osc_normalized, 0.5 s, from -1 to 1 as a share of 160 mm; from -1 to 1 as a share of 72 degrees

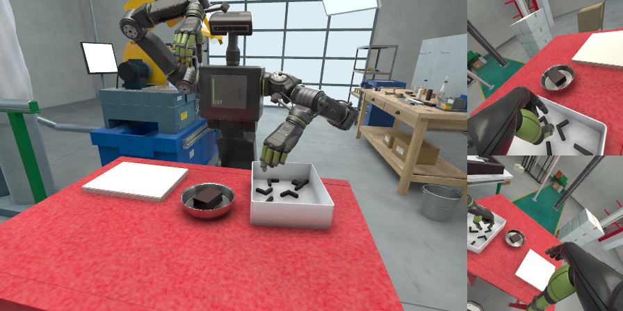R 356 -57 390, 0 0 -100, 100 0 0, 96, tips 15 -12 123, 21 106 124, 4 106 125, -13 107 122, -28 104 102. L 527 231 103, -10 -18 -98, -87 49 0, 12, tips 15 -28 124, 15 -65 125, 6 -44 74, -10 -40 66, -22 -39 59. Camera 1216 278 399, -91 -20 -36, -22 97 1

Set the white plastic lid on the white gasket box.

[0.003, -0.002, -0.001, 0.000, 0.000, 0.000, -1.00, 0.000, 0.000, 0.000, 0.000, 0.000, 0.000, 0.000, 0.000, 0.000, 0.000, 0.000, 0.000, 0.000, 0.000, 0.000, -0.005, -0.016, -0.064, 0.002, -0.004, 0.003, 0.73, 0.000, 0.000, 0.000, 0.000, 0.000, 0.000, 0.000, 0.000, 0.000, 0.000, 0.000, 0.000, 0.000, 0.000, 0.000]
